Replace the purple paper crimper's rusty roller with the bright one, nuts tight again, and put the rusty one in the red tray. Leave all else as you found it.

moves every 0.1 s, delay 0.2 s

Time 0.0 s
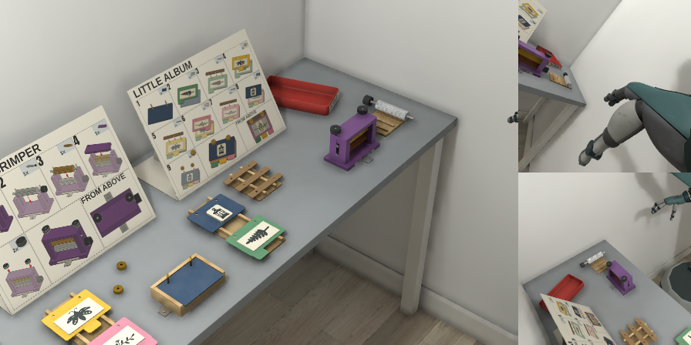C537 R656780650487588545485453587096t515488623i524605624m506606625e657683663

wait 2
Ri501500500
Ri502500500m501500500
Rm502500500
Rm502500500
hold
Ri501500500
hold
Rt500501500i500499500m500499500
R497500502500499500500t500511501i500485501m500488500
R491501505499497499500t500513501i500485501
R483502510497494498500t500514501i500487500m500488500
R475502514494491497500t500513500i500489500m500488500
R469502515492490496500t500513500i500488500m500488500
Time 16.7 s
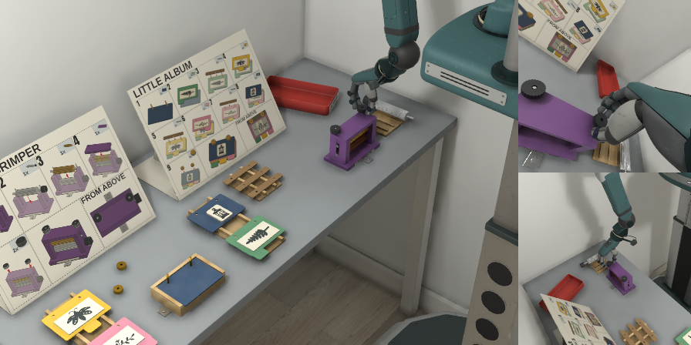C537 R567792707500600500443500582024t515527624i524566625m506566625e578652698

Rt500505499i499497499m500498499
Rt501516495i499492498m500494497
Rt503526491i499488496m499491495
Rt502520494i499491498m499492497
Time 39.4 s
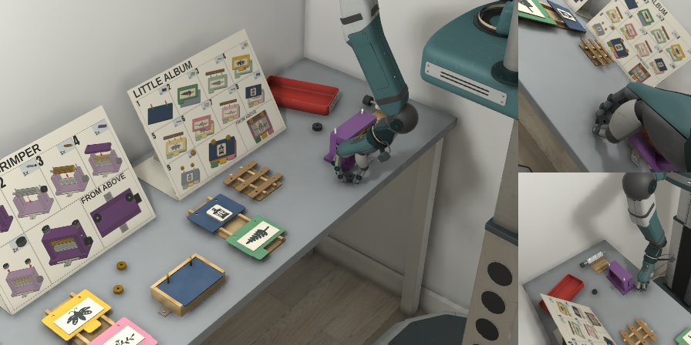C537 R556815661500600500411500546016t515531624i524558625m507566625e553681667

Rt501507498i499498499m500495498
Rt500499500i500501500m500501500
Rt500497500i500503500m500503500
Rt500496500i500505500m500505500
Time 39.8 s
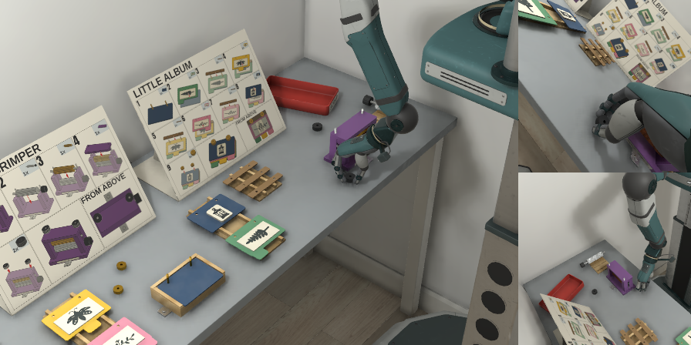C537 R556815661500600500411500546020t515529624i524560625m506567626e553681667

Rt500491500i500513500m500509500
Rm500506500
Rt500495501m500502500
Ri500502501m500498500
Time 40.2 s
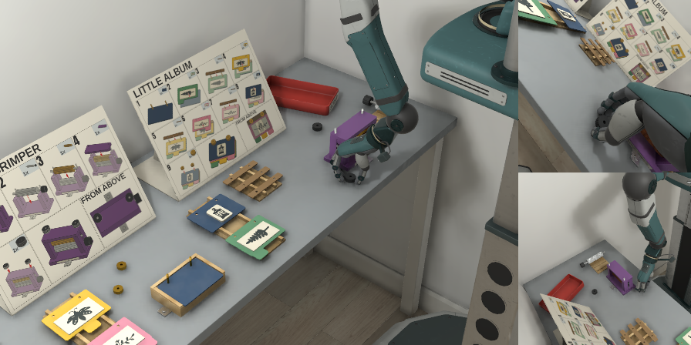C537 R556815661500600500411500546038t515521624i524572625m506575626e553681667

hold
R500499500t500495500i500505501m500505500
R500493500t500486500i500514500m500514500
R500484500
R500473501500501500500
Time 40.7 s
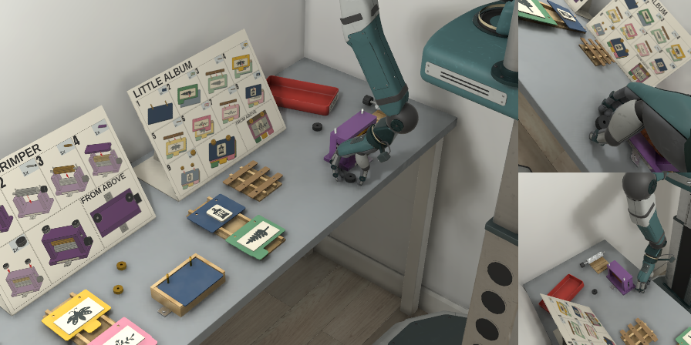C537 R556815661500600500411500546044t515517625i524576626m507577626e552680667

R500464503500501501500
R501459508502503504500
R501458515504504506500
R502462524506506509500
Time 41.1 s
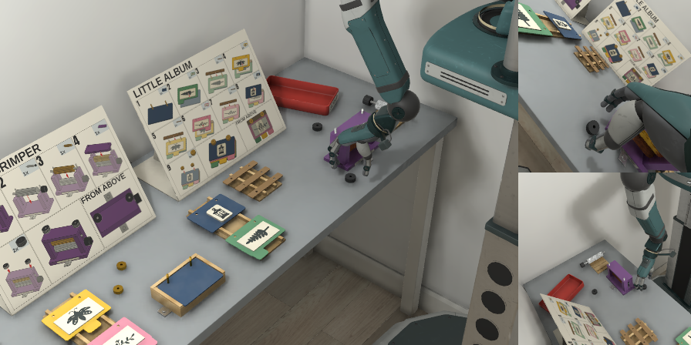C537 R556802662498600500412498547066t515506625i524587626m507587625e552668669

R503467531507509510500
R505478539505511506500
R506489545501512499500
R507501545497511493500
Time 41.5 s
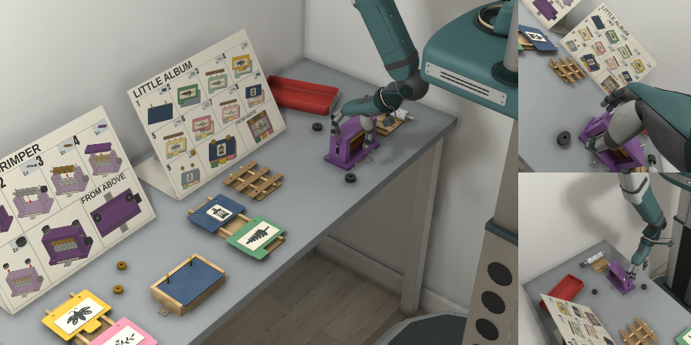C537 R556787673487599509419484556067t515506625i524587626m506587625e558659679

R508509539493509490500
R507515528493507491500
R505518518496504494500
R503518509498502497500
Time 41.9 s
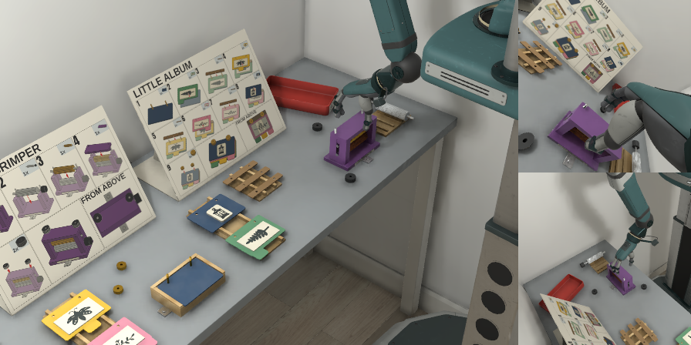C537 R560789690499600503427497569067t515506625i524587626m506587625e567652688

R502516503
R501509501
hold
hold
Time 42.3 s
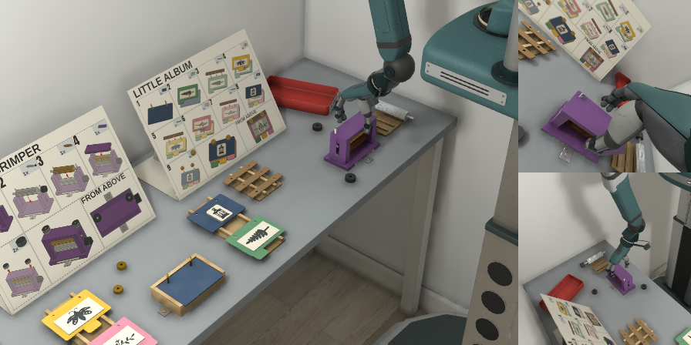C537 R561796693502600501428500570067t515506625i524587626m506587625e568657690

Rt500502500i500496500m500495500
hold
Rt500503500i500496500m500495500
Ri500496500m500495500
Rt500502500i500495500m500495500
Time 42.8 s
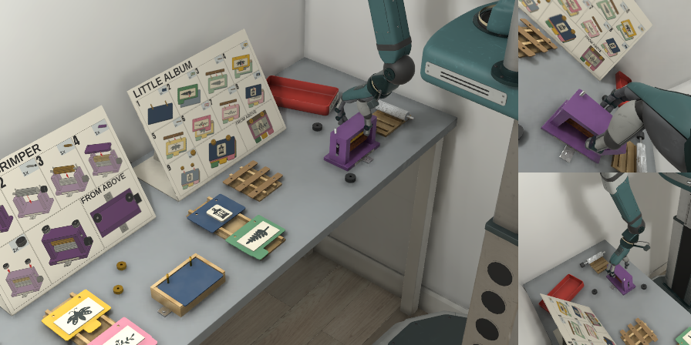C537 R561796693502600501428500570061t515507625i524584626m506583626e568657690

Rt500503500i500495500m500495500
Ri500495500m500501500
Rt500503500i500495500
Rt500503500i500499500
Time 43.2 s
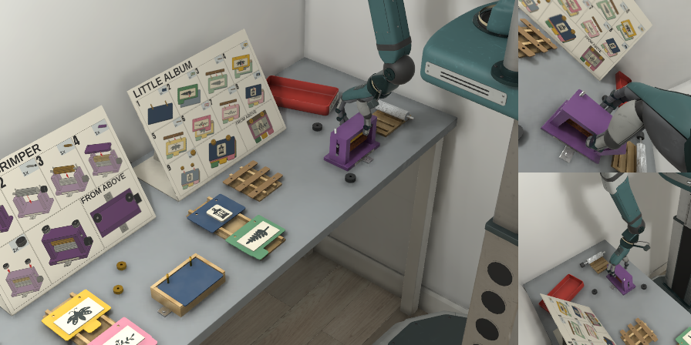C537 R560796693502600502428500570054t515510625i524579626m506579626e568657690

Rt500504500
Rt500504500
Rt500504500
Rt500501500m500499500
Rt501509499i499494499m500495499
Rt501518497i499489499m500490498
Rt502524495i499486498m500488497
hold
Rt502525494i498485497m499488497
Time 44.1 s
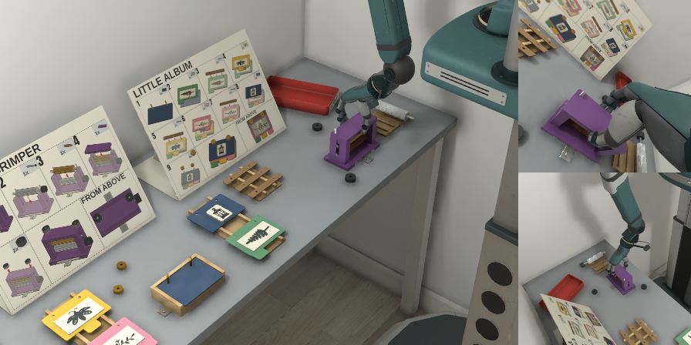C537 R561796693502600502428500570046t515517624i524577626m506579625e568657690

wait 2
R501492500
R501483500
R500476500
R498472500501500501500
R490475502505498504500
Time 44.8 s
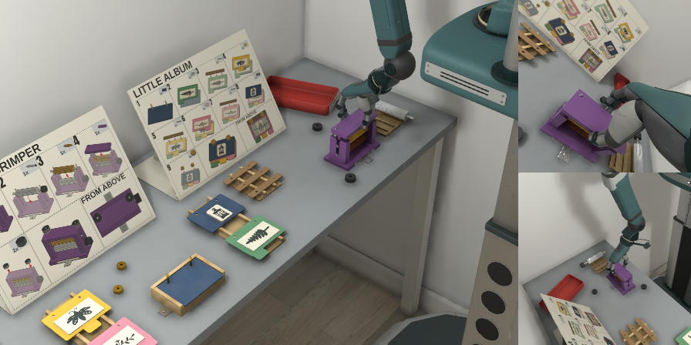C537 R560788693501600502428500570046t515516624i523577626m506578625e568651690

R480483504508496508500
R471494505511495511500
R466503505511495512500
R461513504507494509500
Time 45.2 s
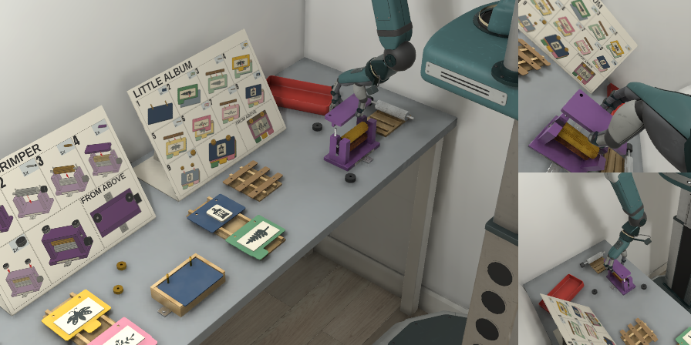C537 R553783695491599512426485566046t515516624i523577625m506578625e566649687

R457522503503493504500
R457531503497493496500
R459536502492494490500
R462536501490495487500
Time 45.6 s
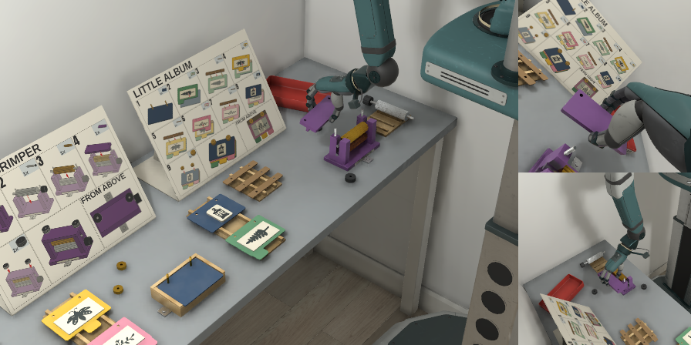C537 R535792697485598515421479558046t515516624i523577625m506578625e560659682

R468534499491496488500
R480527499494497492500
R491519499
R497509500
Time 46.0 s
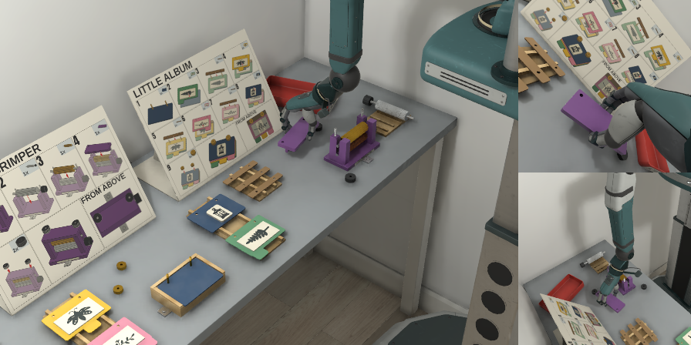C537 R523808696501600502416500554046t515516624i523577625m506578625e557666677

R500502499500500500500
hold
hold
R500503500
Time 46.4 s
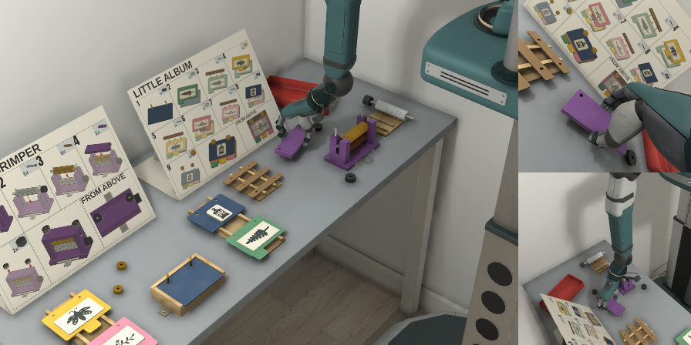C537 R522809696501600502416500554046t515516624i523577625m506578625e557669677

R500506500
R500508500500500501500
R499507500
R499504500
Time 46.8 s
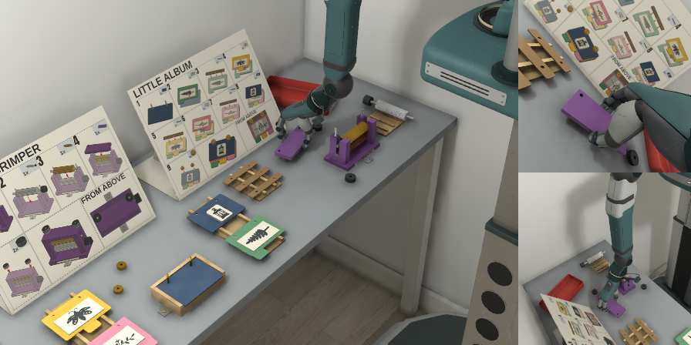C537 R522812696501600502416499554046t515516624i523577625m506578625e557671677

R500501500
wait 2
Rt501513498i500493499m500494499
Rt500499500i500499500m500499500
Rt500498500i500502500m500502500
R501500500t500497500i500504500m500504500
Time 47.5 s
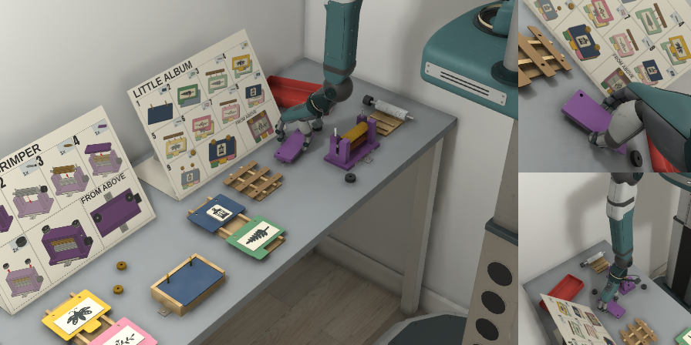C537 R522812696500600502416499554048t515515624i524577626m506579625e557673677

R501500500500500500500t500492500i500509500m500510500
Ri500508500m500507500
Rt501495500i500505500m500503500
Rt501499500i500501500
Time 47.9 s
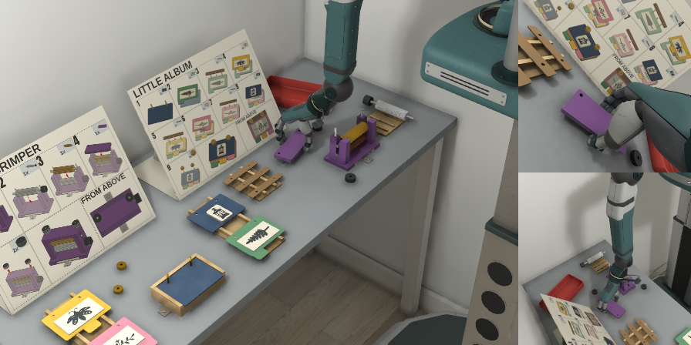C537 R522812696500600502416499554065t514507624i524586626m506587625e557673677

R500496500
R500488500
R502476500501500501500
R507464501503501503500
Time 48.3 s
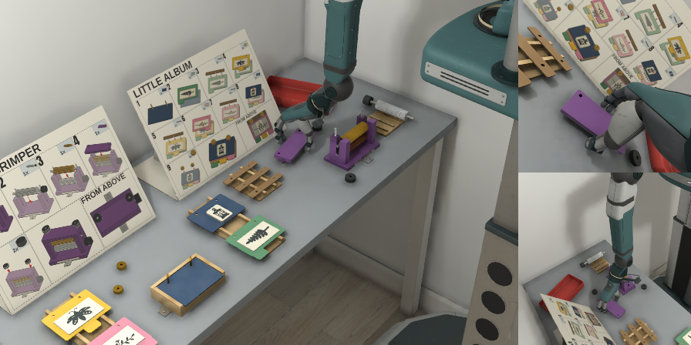C537 R522810696500600502416499554065t515507624i524587626m506587625e557670677

R516460500505502507500t500512500i500489500m500488500
R525464500508503511500
R532471499510504514500t500505500i500494500m500497500
R534477498511505515500t500506499i500498499m500497499
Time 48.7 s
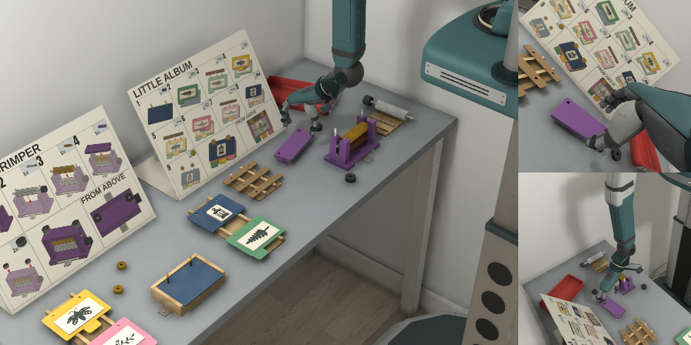C537 R528795696491599510418487555048t515515625i524578626m506578626e558658679

R539482497511506514500t500502500i500497500
R547488495510507511500t500505499i500496499m500495499
R551499493507507507500t501514498i499490499m500492499
R550511492503508503500t500505500i500498500m500498500
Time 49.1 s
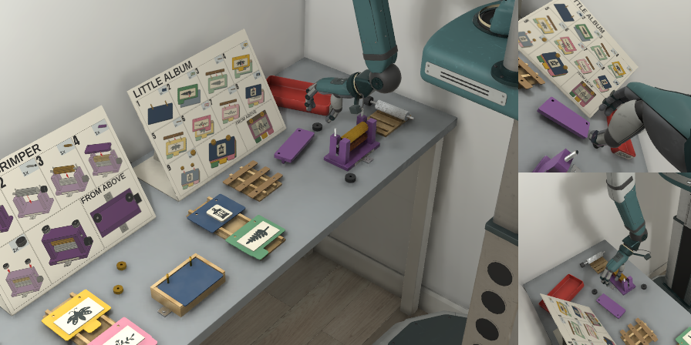C537 R546786695473592527428462558038t515521624i524573625m506574625e562663684

R540522493500507500500t500496501i500503501m500502501
R526531495
R513533497500502499500
R505527499
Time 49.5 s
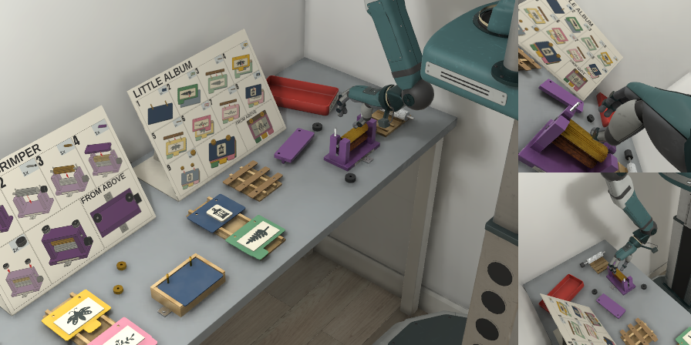C537 R560796692474592530433461563039t515520624i524574626m506574625e568677689

R501517500
hold
hold
Rt500506500i500494500m500495500
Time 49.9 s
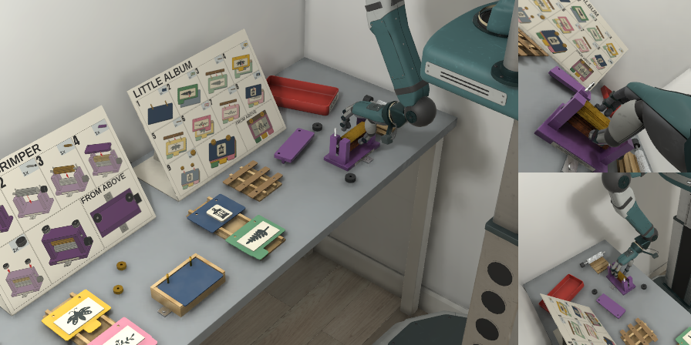C537 R561802692475592530433461564040t515519625i524575626m506574625e569685688

hold
Rt500506500i500494500m500495500
Rt500505500i500494500m500495500
Rt500504500i500494500m500495500
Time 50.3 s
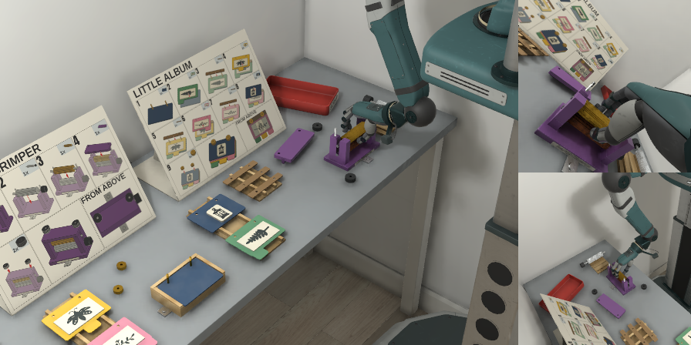C537 R561802692475592530433461564028t516526625i524568626m506569625e569685688

Rt499500500i500496500m500497500
Rt500509497i500495498m500496498
R501501500t501519494i499491496m500492496
Rt502525491i498488496m500489495
hold
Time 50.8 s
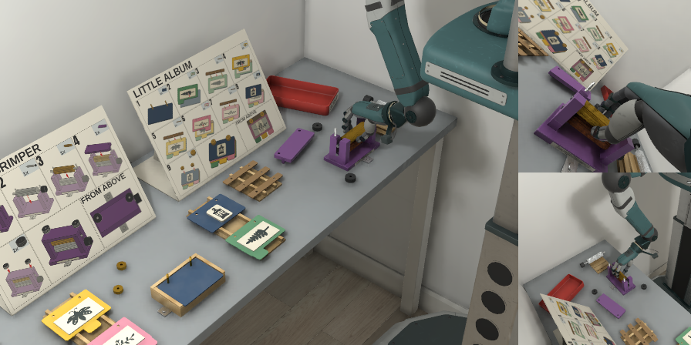C537 R561802692475592530433461564023t515528624i524566625m506567625e569685689

Rt502523492i498487496
Rm499488496
hold
R500498500
R500491500
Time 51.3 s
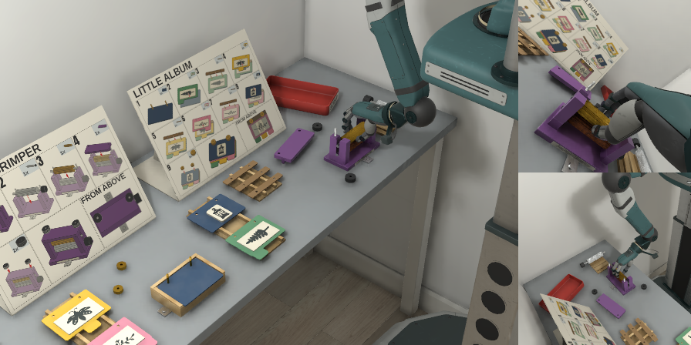C537 R561802692475592530433461564022t515529624i524566625m507567625e569685689

R500482500
R499469499
R496461496500498501500
R487462488501494501500
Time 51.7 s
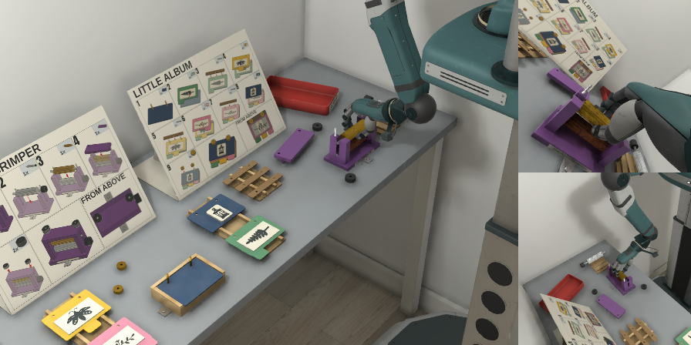C537 R561797692475592530433461564022t515529624i524565625m507566625e568678689

R477470478501490501500
R469483468500486500500
R465494462499484499500
R467504460497484495500
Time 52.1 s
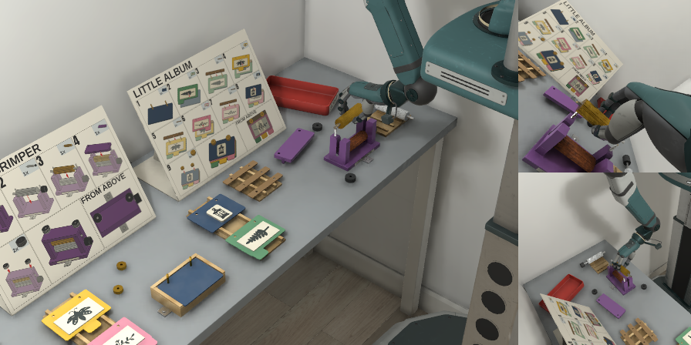C537 R554783686471592528428460556022t515529624i524565625m507566625e560666682

R470510461495485491500
R474516464494487489500
R478522467494489489500
R485529474495492491500
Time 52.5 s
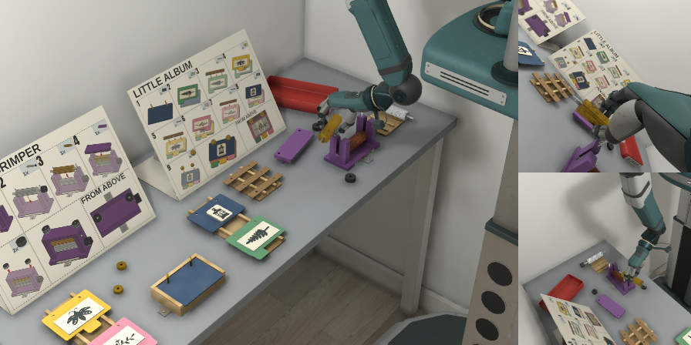C537 R540787668476596515412472538022t515529624i524565625m507566625e550662666

R491534483497495494500
R496536492
R499534497500499499500
R500527499
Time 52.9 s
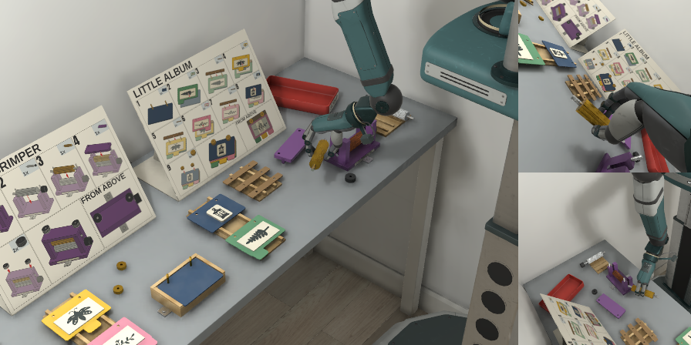C537 R536799660484598509407482532022t515529624i524565625m507566625e547670659

R500520499500500500500
R500510499
hold
Rt503523492m499488495
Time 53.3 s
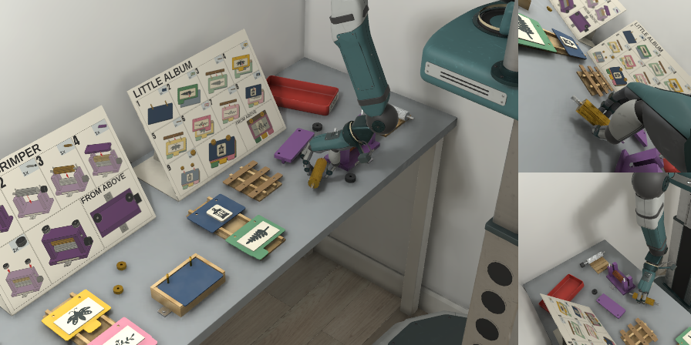C537 R536811660485598509407483531022t515529624i524565625m507566625e548679659

hold
R501500500
R500503500
R500505500
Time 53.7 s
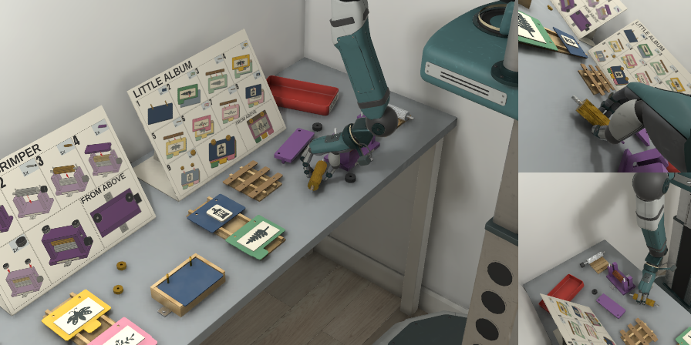C537 R535811660485598509407483531022t516528624i524566625m506566625e548679659

R501506500
R501506500
R501504500
hold
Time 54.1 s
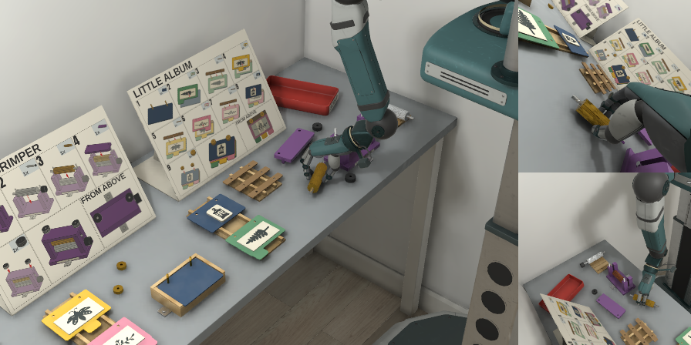C537 R536814660485598509407483531022t516528624i524566625m506566625e549682658

R500499500
hold
R500500500t502518495i499490498m500492497
Rt500506499i500497499m500497499
R500500500t500499500i500501500m500501500
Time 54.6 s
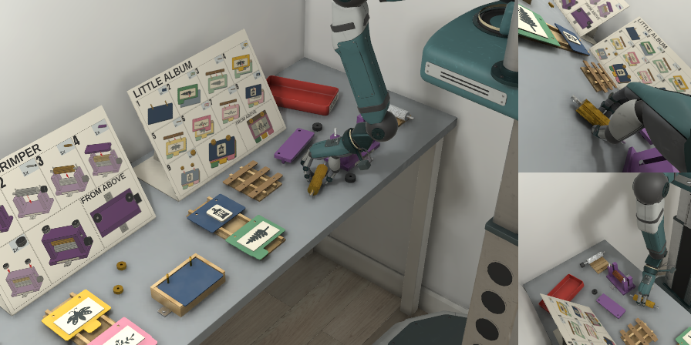C537 R536814660485598509407483531023t516528624i524566625m506566625e549682658

Rt500497500i500503500m500503500
Rt500496500i500505500m500505500
Rt499493500i500507500m500507500
Rt499495500i500505500m500504500
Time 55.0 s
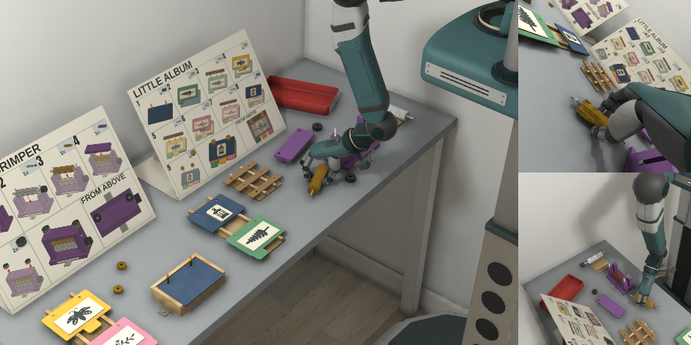C537 R536814660485598509407483531031t516524624i524570626m506570625e549682659

Ri500502500
R500499500t500498500i500501500m500501500
R500492500
R501483501t500499500
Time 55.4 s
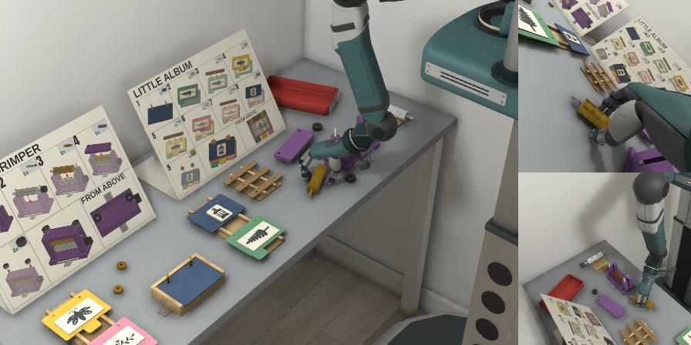C537 R536814660485598509407483531039t515520624i524574626m506574625e549682659

R503473506501502502500
R507466512502504505500
R513462522503508508500
R519462530505511511500
